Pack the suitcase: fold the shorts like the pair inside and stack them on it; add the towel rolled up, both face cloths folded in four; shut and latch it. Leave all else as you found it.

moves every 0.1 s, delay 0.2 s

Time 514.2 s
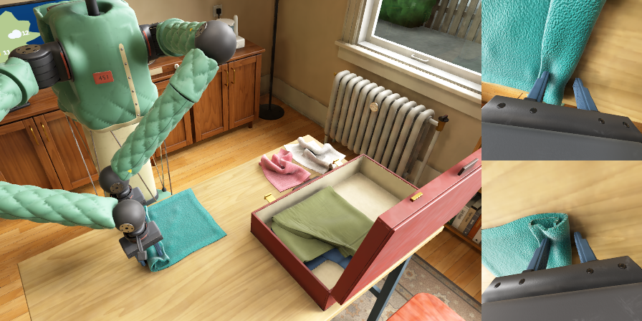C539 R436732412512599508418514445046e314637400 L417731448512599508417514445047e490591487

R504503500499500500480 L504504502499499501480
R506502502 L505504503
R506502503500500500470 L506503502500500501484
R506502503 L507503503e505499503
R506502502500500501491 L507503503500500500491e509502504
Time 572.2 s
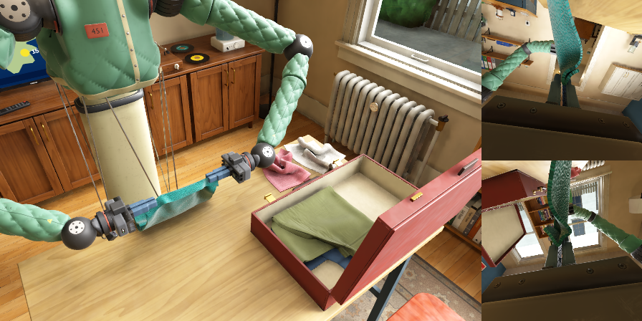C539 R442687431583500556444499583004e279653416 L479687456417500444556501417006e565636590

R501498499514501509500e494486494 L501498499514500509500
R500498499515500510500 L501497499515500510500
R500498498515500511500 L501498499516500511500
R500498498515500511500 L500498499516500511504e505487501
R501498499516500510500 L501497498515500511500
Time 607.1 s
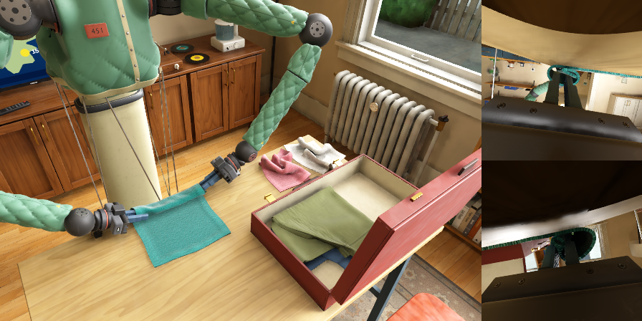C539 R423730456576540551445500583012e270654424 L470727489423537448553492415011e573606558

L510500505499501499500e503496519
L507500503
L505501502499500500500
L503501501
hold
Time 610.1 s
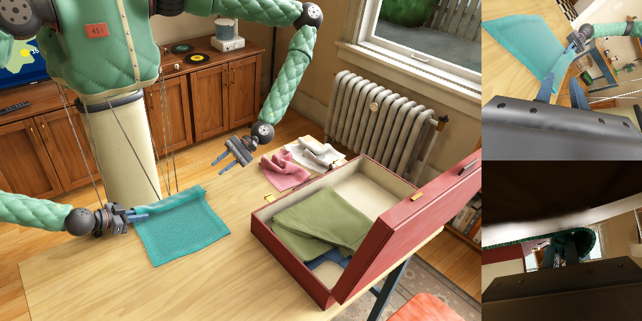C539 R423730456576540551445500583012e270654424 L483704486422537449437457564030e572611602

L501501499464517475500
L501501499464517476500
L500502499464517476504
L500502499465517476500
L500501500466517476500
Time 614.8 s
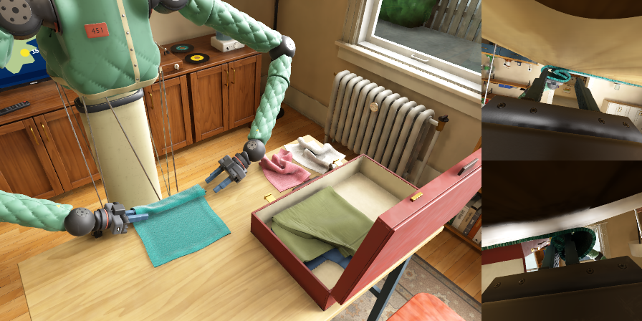C539 R423730456576540551445500583012e270654424 L477729489424541449555500417052e553648619

L495504495
L494503495e503495499
L494502495
L494501494
L494502495
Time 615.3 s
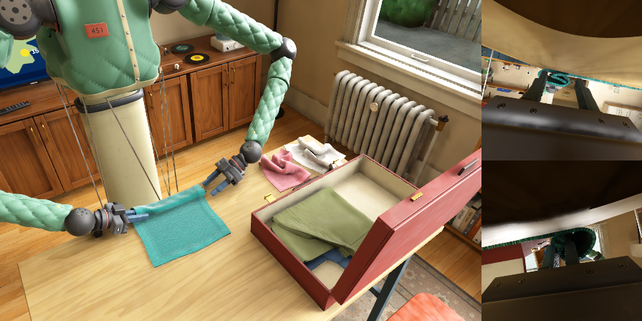C539 R423730456576540551445500583012e270654424 L474730487425544450556500417052e553648616

L494502495
L494502495
L493502494500500501500
L494501494
L495501495499500501500
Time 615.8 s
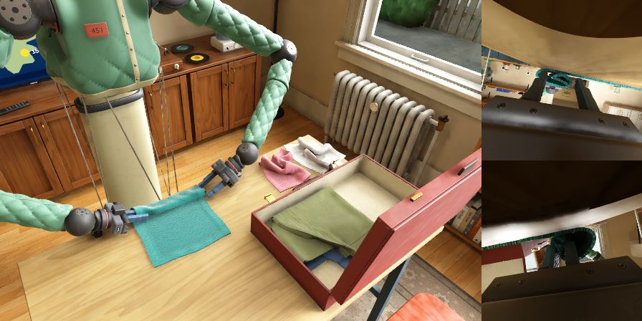C539 R423730456576540551445500583012e270654424 L470730484425544450556500417052e553651613

L495502496
L496502497
hold
L500502499
hold
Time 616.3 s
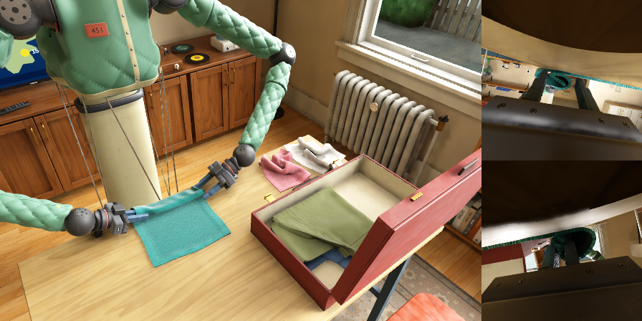C539 R423730456576540551445500583012e270654424 L467730483425542450556500417052e552652612

hold
L502502500501500499500
L504502501502500498500
L506502502502500497500
L507502503503500496500
L507502503503500495500
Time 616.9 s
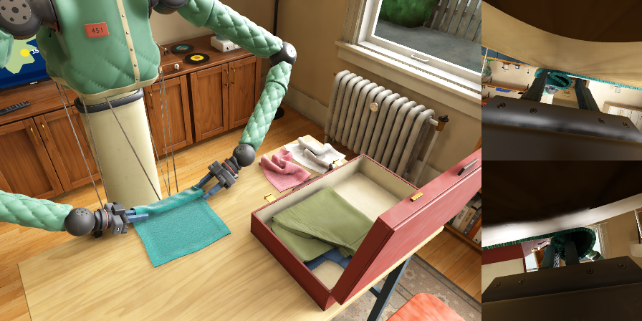C539 R423730456576540551445500583012e270654424 L468730483426545450556500417052e554650611

L507502503503500495500
L507502504504500495500
L508502503504500495500
L506502502503500496500
L504502502
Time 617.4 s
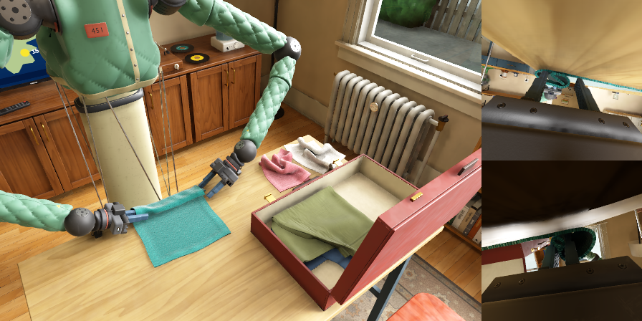C539 R423730456576540551445500583012e270654424 L472730485430554453556500417052e558643609

L503502501501500499500
hold
hold
hold
L500502498
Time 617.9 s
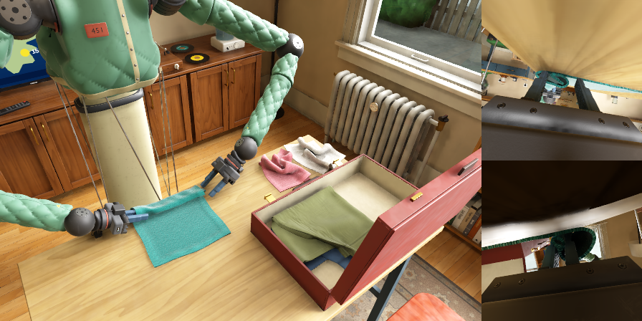C539 R423730456576540551445500583012e270654424 L473730486432557454556500417052e559642609

L499502497501500499500
L497502497501500498500
L497502496501500498500
L497502495e505493496
L496503496501501499500e504495496
L496503496
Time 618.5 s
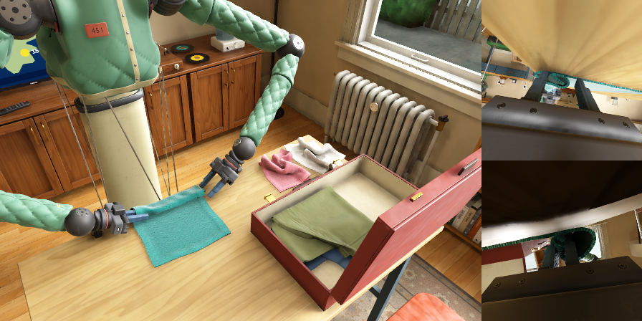C539 R423730456576540551445500583012e270654424 L472730485433559455556500417052e560641605

L496502496501500499500
L496501496
L496502496
L496502496
L496502496
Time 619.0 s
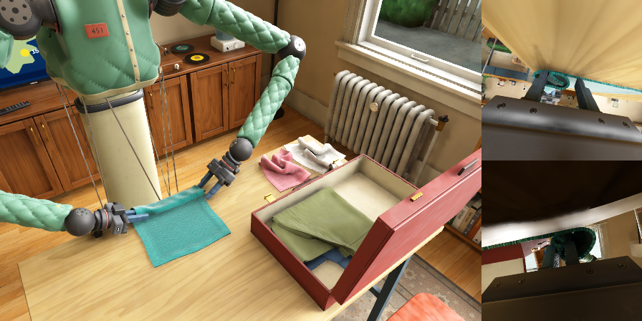C539 R423730456576540551445500583012e270654424 L469731483434561456556500417052e560642602

L496502496
L497502496501500499500
L497501497
L498501497
hold
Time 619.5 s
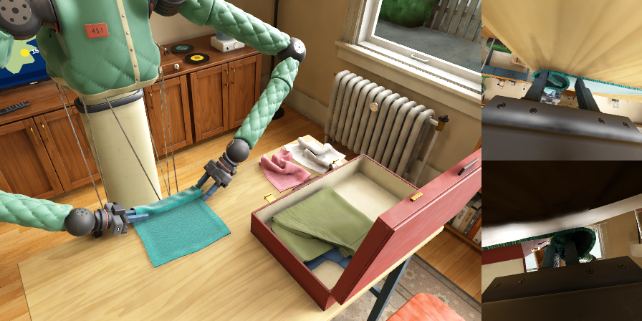C539 R423730456576540551445500583012e270654424 L466731481435562456556500417052e560643600

hold
hold
L503502501
L506502503499500501500
L509501505499500502500
L511501506499500502500
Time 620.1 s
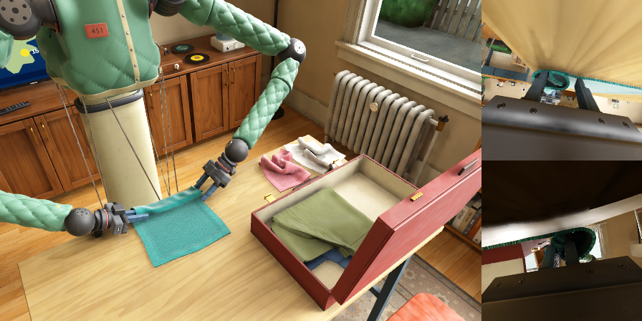C539 R423730456576540551445500583012e270654424 L466730481435562456556500417052e560643601

L512500507499500502500
L511500508498500502503
L511498508498500503500
L511496508498500504508
L507494505497500504500
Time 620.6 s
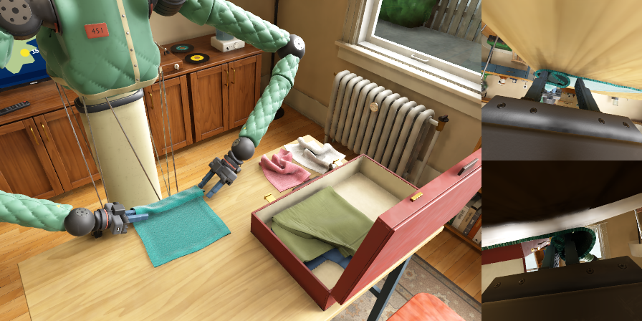C539 R423730456576540551445500583012e270654424 L472729485432558455556500417054e560641608

L502491503497500505507
L498488501497500505500
L495487500497500505506
L493490498497500504500
L492495497497500504500
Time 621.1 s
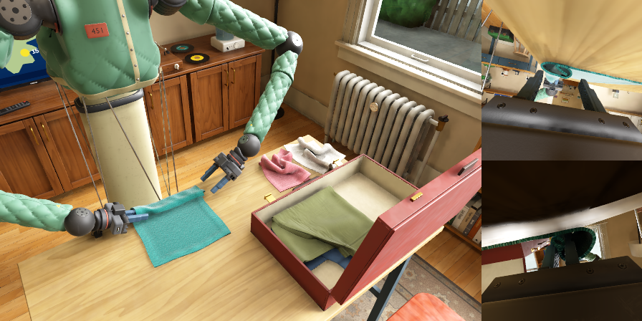C539 R423730456576540551445500583012e270654424 L473724488428549452555500417073e558641615

L491498495498500503500
L490501495499500502504
L488502493499500502500e499503499
L488502492498500502500e498504498
L490502493
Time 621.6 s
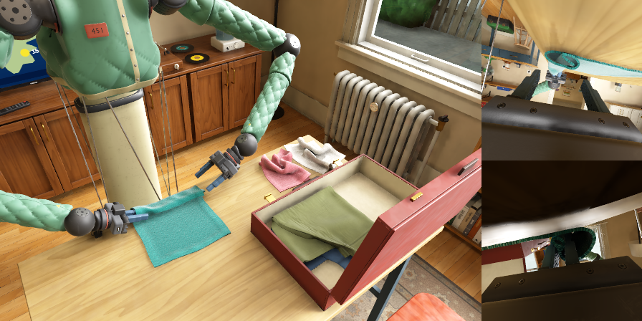C539 R423730456576540551445500583012e270654424 L468721486425543450555500417077e556645614

L492502495500500501500
L496502496500500501500
L499502498
hold
hold
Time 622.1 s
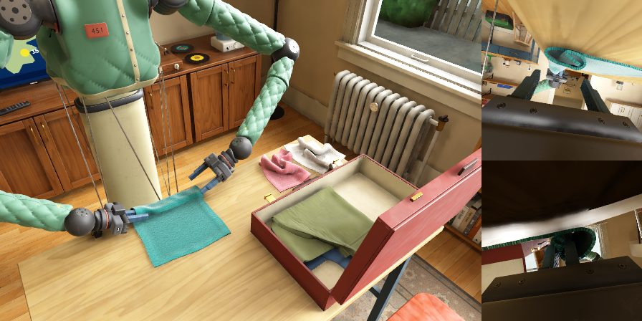C539 R423730456576540551445500583012e270654424 L464721483424541449555500417077e555648612

L499503498
L496504496
L494505494
L493507494500500501500
L493508494
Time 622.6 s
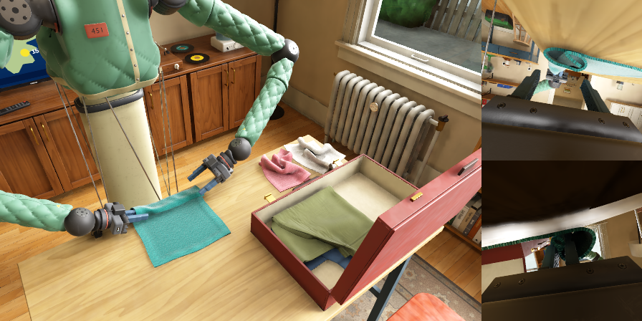C539 R423730456576540551445500583012e270654424 L462722482424541449555500417077e555649610

L495509495
L497509496
L498511498500500500497
L499511499
L500511499
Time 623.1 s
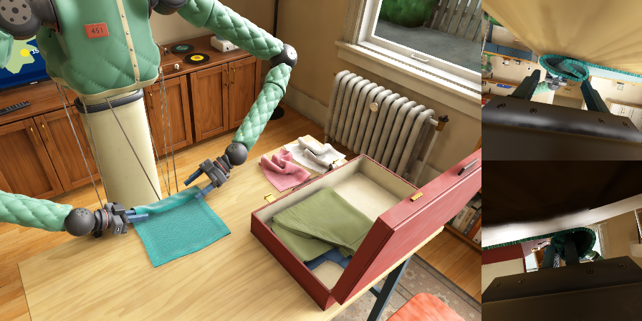C539 R423730456576540551445500583012e270654424 L459726480424540449555500417077e553653608

L500510499
L500509499
hold
hold
hold
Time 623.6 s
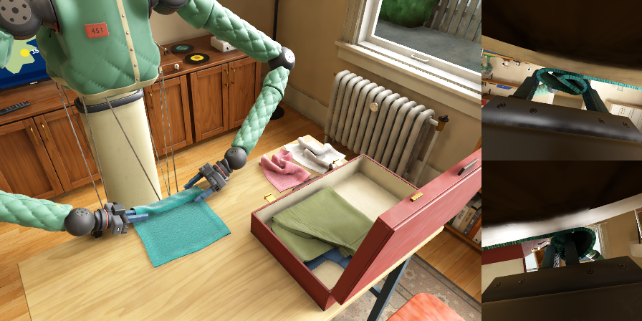C539 R423730456576540551445500583012e270654424 L459730480423540449555500417074e551656608

L501502499500500500496
L502502499
hold
L501502500500499500496
hold
L501502499500500500496
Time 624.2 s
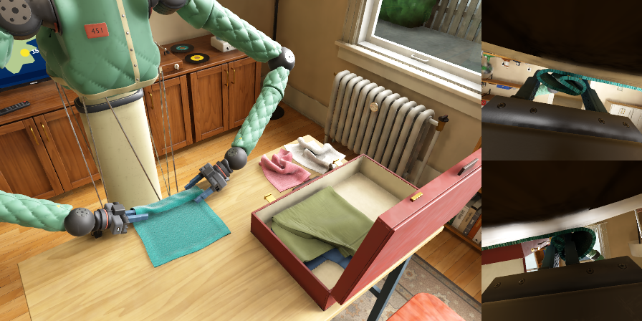C539 R423730456576540551445500583012e270654424 L459730480424540449555500417066e551656608

hold
L500502499500500500496
hold
L501501500500500500496
L501501500
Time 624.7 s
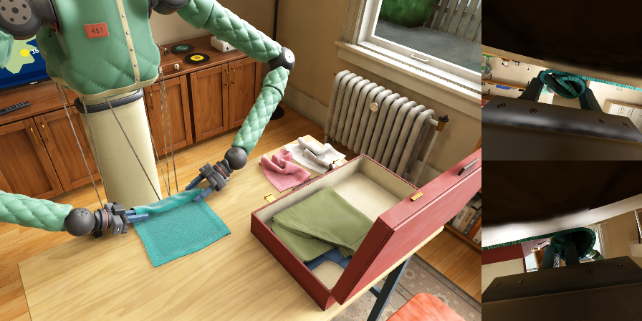C539 R423730456576540551445500583012e270654424 L459730480424540449556500417058e551656608

L501502499500500500497
L500502499
hold
L501502499500500500496
hold
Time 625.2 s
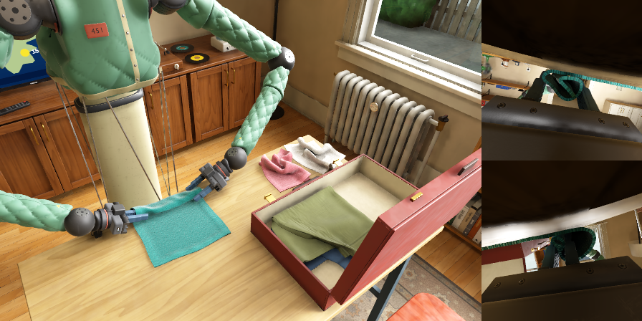C539 R423730456576540551445500583012e270654424 L459730480424540449556500417051e551656608

L501502499500500500496
hold
L500502500500500500497
hold
hold
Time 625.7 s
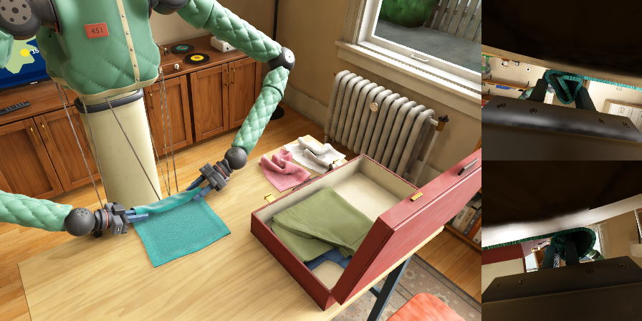C539 R423730456576540551445500583012e270654424 L459730480424540449556500417040e551656608

L501502499500500500496
hold
L501501499500500500496
hold
L501502499500500500497
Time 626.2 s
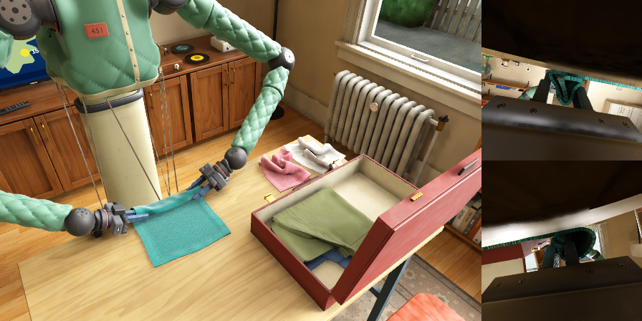C539 R423730456576540551445500583012e270654424 L459730480424540448556500417033e551656608

hold
hold
L501502499501500500496
hold
L501502499500500500496
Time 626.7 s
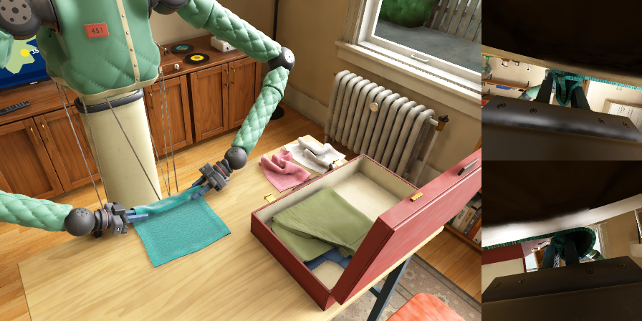C539 R423730456576540551445500583012e270654424 L459730480424540449556500417026e551656608

hold
L500503500500500500497
hold
hold
hold
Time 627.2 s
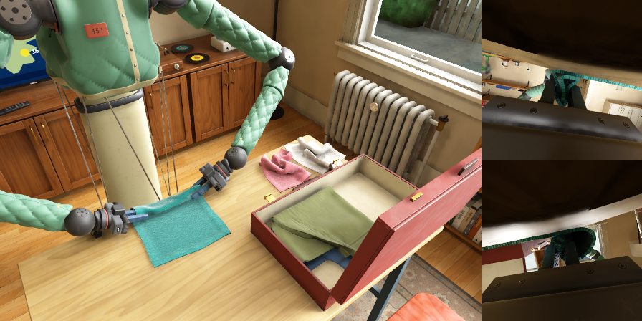C539 R423730456576540551445500583012e270654424 L459730480424540449556500417021e551656608

hold
L501501499
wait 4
L500503500500500500496
hold
L500503499
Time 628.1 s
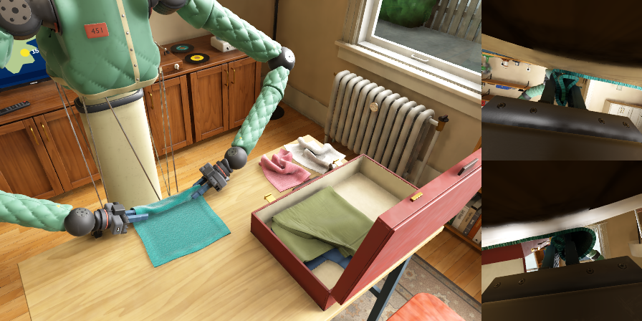C539 R423730456576540551445500583012e270654424 L459730480424540449556500417021e551656608

L500503499501501500496
hold
L501503499500500500496
hold
hold
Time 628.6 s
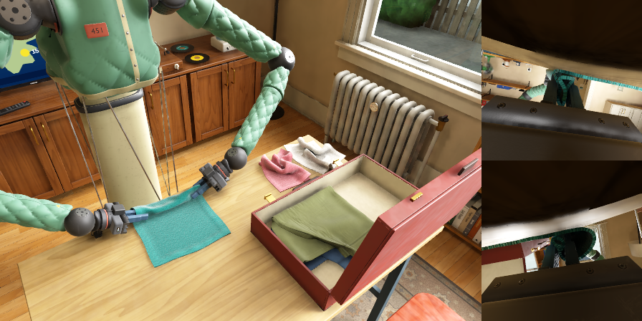C539 R423730456576540551445500583012e270654424 L459730480424540449555500417014e551656608

hold
L501503499500500500497
L501503499500500500506
hold
L501503500501499500506
hold
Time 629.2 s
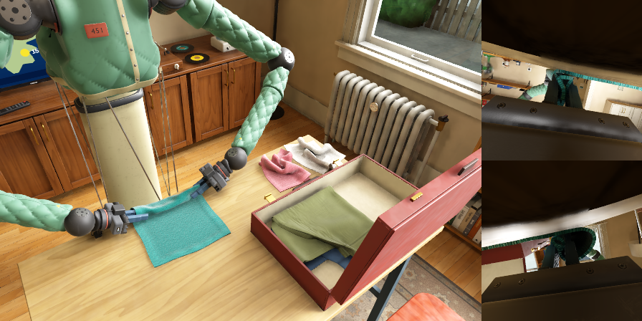C539 R423730456576540551445500583012e270654424 L459730480423539449555500417013e551656608

L501503499500500500500
L501503499500500500506
hold
R501500499 L502502499
R501496498503500502500 L503497498503500501500
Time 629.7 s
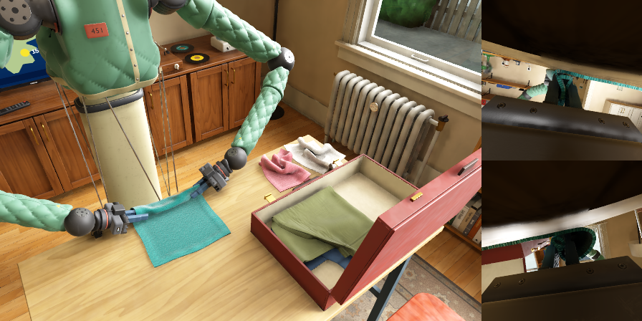C539 R423730456576540551445500583012e270654424 L459730480424539449556500417012e551656608

R502490496506500504500 L504491496506500503500
R504484494509500506500 L505485494509500505506
R504481494511500508500 L505481493511500507500
R504481494513500509500 L505481494513500509500
R504483494515499509497 L504484494515500510500
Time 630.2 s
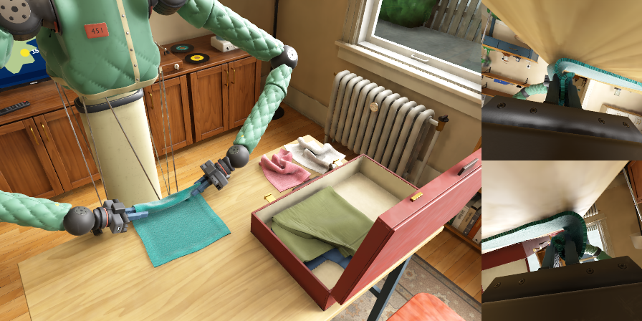C539 R424723454573540555446485583012e272650419 L461723478421540454555514418010e555651604

R504485494515499510500 L504485494515500510500
R504486494515500510500 L504486494515500510500
R504488495515500510500 L504488495515500510500
R504488495515500510500 L504488495515500511500
R504488495514500510500 L504487495514500511500e506491494
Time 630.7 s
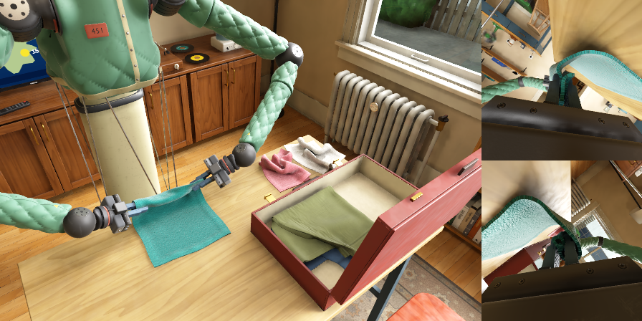C539 R426714451566535566451453574011e276647414 L462714475414536464550546427010e558647598

R503488495514499510500 L503488495514501510500
R502488495515499510500e503491493 L503488495515501510500
R502489496515500510500e502491494 L503489496515500510506
R503489496514500510500e501493495 L503489497515500510500
R503489497514500510500e501495496 L503489497515500510500
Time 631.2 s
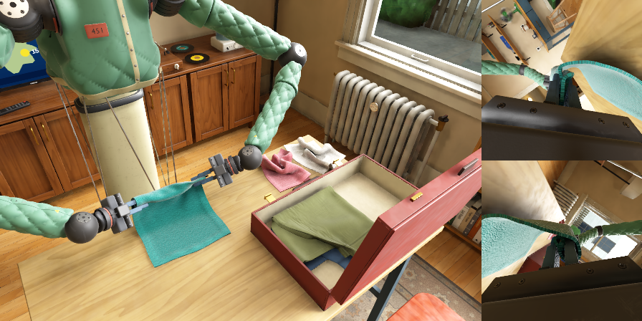C539 R428706449560527575462426556010e281644409 L464706473408528473538573444010e560645592

R502489497515500509500e500495497 L503489496514500510500
R502489496515500509500 L503489496514500510500
R503490496515500510500 L502490497515500510500
R503490497515500510500 L502490497515500510500
R502490497515500510497 L502490497515500511500
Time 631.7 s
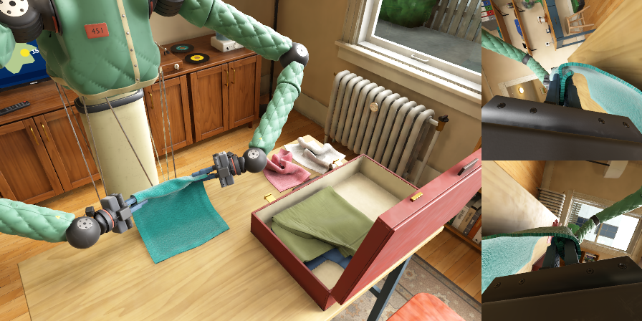C539 R429699448556516581478408533010e284643407 L465700471404517479523591467010e561644588

R501491497514500510500 L502491497515500511500
R501492498514500510500 L501492498515500510500
R501493498515500510500 L501492498515500510500
R501493498515500510500 L502493498514500510500
R502493498515500510500 L502493498515500510500
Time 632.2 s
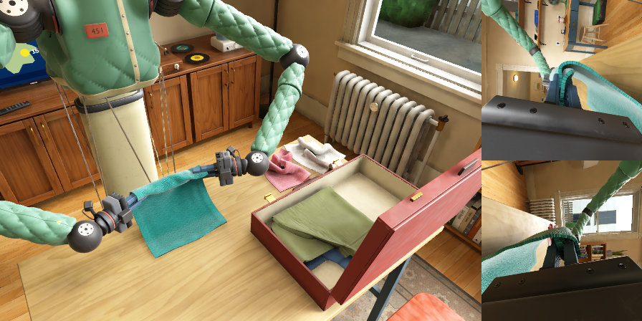C539 R429694447554503584496400506009e286643406 L465694470402504482505600494010e561644586

R502493498515500510500 L502493498515500511500
R501494498515500510500e497496499 L501494498515500511500e502496504
R501494498515500510500e497495499 L501494498515500510500
R502494498515500510500 L501494498515500510500
R502495498515500509500 L501495499514500510500
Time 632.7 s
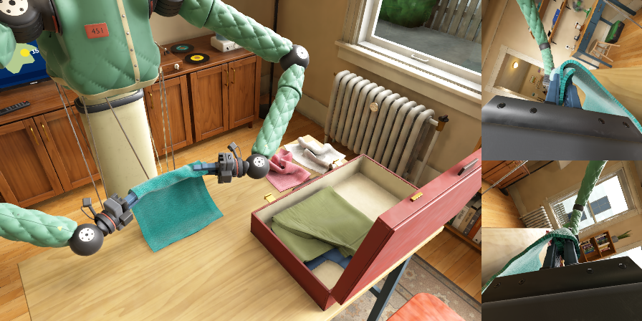C539 R430689446555490583515404478009e288643405 L466689470402490481486596522010e561644584

R501496498515500509500 L502496499515499510500
R501496499515500510500 L502496498515499510500
R501496499515500510500 L501497498515500511500
R501497498515500510500 L501497498515500511500
R501498498515500510500 L502498498515500510500
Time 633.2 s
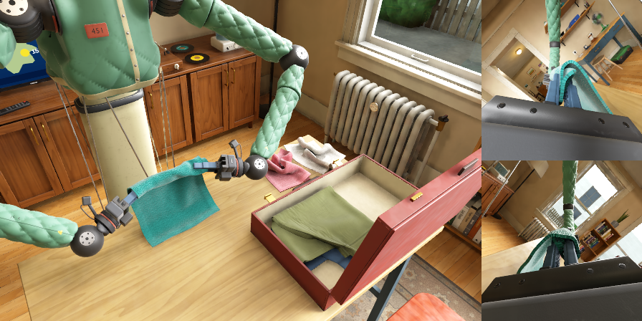C539 R430686446558478578531417453009e287644406 L466686469405478476469583547010e561645585

R501498498515500510500 L502498498514500510500
R501498498515500510500 L501498498514500510500
R502499498515500510500e493495500 L501498498515500510500e502496507
R502499498514500509500 L501499499514500510500
R501500498509500506500 L502500499508500506500
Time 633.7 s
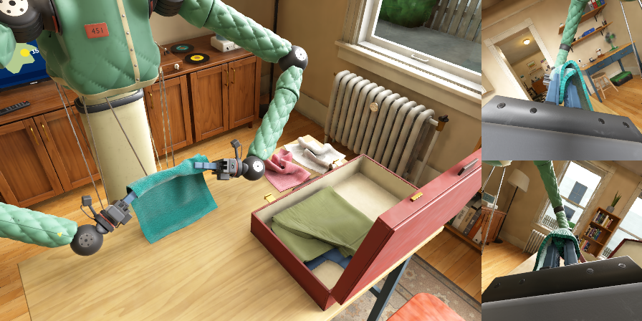C539 R430684445563468570545441433009e287645406 L466684469410469469456559567010e560646586

hold
L501502499501500501500
hold
hold
hold
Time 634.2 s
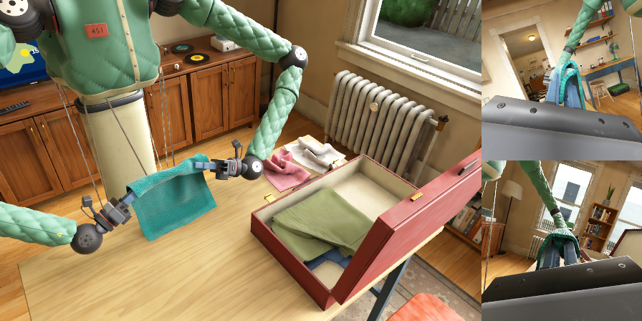C539 R430683445565466568548449429009e286644407 L467684469412466466453551571010e560646587

hold
R500502499
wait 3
R501501498506500504500 L501500498507500504500
R502499497513500509500 L502498498513500508500
R502499497515500510500 L502498498515499510500
R502499498515500510500 L502499498515499511500
R502499498515500510500 L502500498515500511500
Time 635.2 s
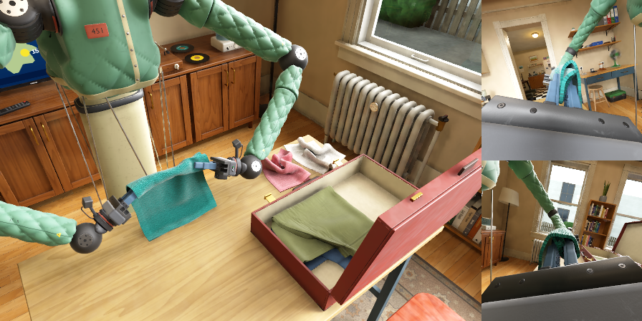C539 R431683444568463563552465422009e285644407 L467683468416463461448535578010e560646588

R502500497515500510500 L502500497515500510500
R502500496515500510500 L502500497515500510500e503493508
R502500496515500510500 L503500497515500510500
R502501496515500510500 L503500496515500510500
R502501497515500510500 L502501496515500511500
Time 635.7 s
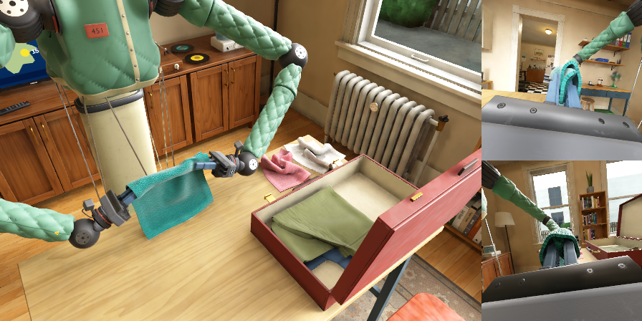C539 R432682443576460552556497417009e282644408 L468682467423461450445503583010e561644590

R503501497515500510500e491491500 L503501497514499510500
R503501496515500511500 L503502497515499510500
R503501495515500510500 L503502496515500510500
R502502496515500510500 L503502495515500510500
R503503495515500510500 L504502495515500510500
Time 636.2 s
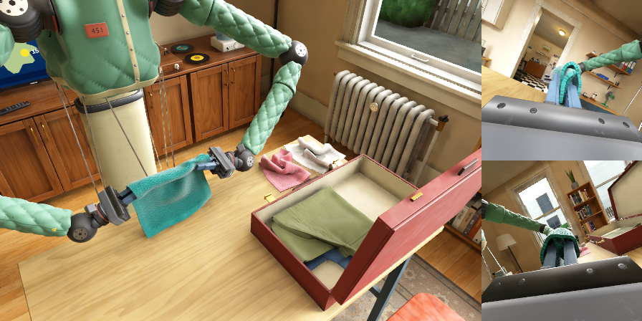C539 R433681441583462541553531421009e280641408 L468681466430463439447469579010e561643593

R504503494515500510500 L504502495514500510500
R505502494515500510500 L504503494514500510500
R505502493515500511500 L505503494515500510500
R504503493514500510500 L505503493515499510500e504491507
R504503493515501510500 L505503493515499510500
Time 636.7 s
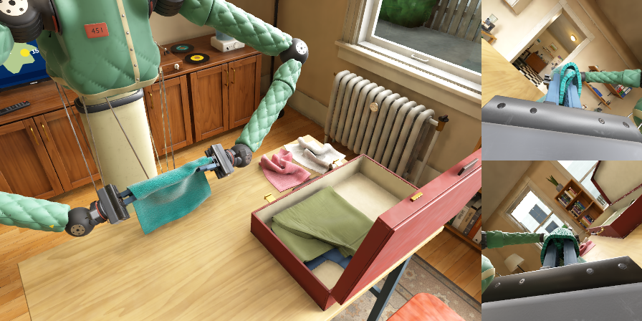C539 R435682439590468531544561434009e278639408 L470682463437469429456440566010e562641595

R505503492515501510500 L506503492515500510500
R505503492515500510500 L506503492515500510500
R506504492515500511500 L505503492515500510500
R506504492514500511500e495488497 L505503493515500510500
R505504492514500510500 L506504493514500510500
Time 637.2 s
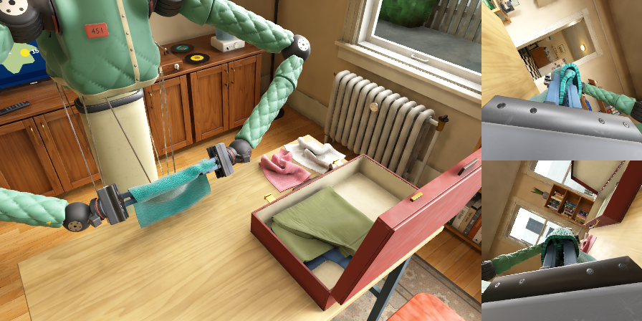C539 R437683435595478523530584455009e277636407 L473682459442479421469416545010e564638595

R505504492515500510500 L506504492514500510500
R505505492515500510500 L506505492515500510500
R506505491515500510500 L507505491515499510500
R506506490515500510500 L507506491515499510500
R506507490515500510500 L507507491515500510500
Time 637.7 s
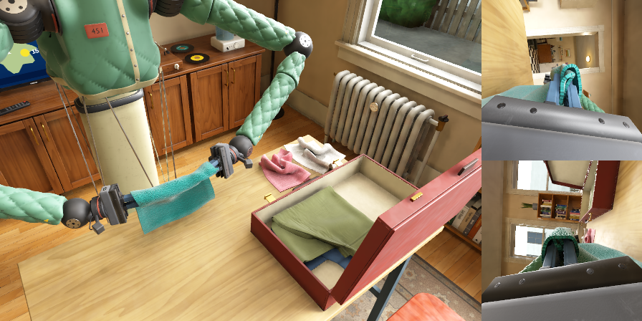C539 R440684431598490519514597480009e278632404 L476684455446491417486403520010e565634594

R507507490515500511500 L507507491515500510500
R507507491515500511500 L507507490515500510500
R506506490514500510500 L507507491515500510500
R506508490515500510500 L507508491515500510500e506485494
R506509490515500510500 L507509491515500510500e506485493
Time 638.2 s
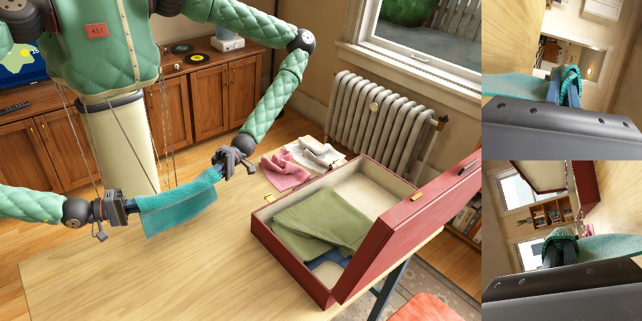C539 R443687426598504518495600508009e281627400 L479687450446504416505400492010e568630590

R506509490515500511500 L507509490515500510500
R507510490515500511500 L507510490515500510500
R507510491514500510500 L507510491514500510500
R505509492511500508500 L507509492512500508500
R504508493509500506500 L505507494509500506500
